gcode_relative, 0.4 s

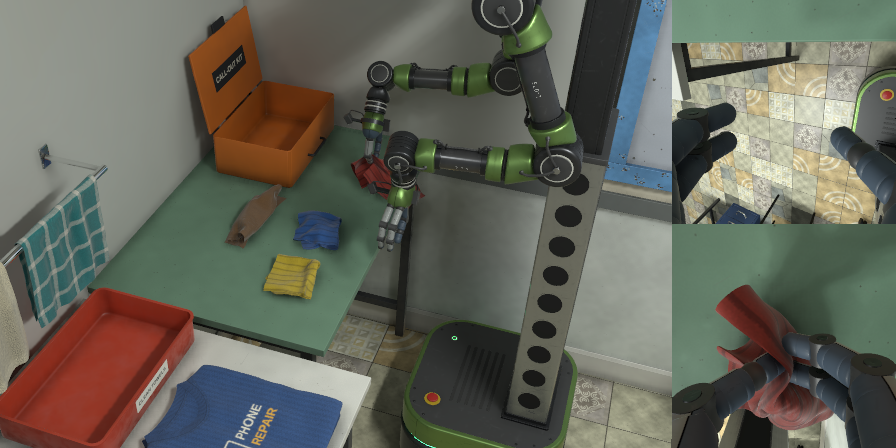R 448 -115 79, 3 0 -100, 8 -100 0, 0, tips 0 -6 142, 12 7 144, -12 6 144. L 266 269 119, 3 43 -90, -8 -90 -43, 69, tips 0 43 146, 12 -42 146, -12 -42 147. Base. Camera -161 1843 1401, 27 -75 -60, -94 -35 1

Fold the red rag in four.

T1 G91 G1 X1.2 Y-0.2 Z-0.7
T2 G91 G1 X0.3 Y0.0 Z-0.1 A0.0 B0.0 C0.0 S69.0
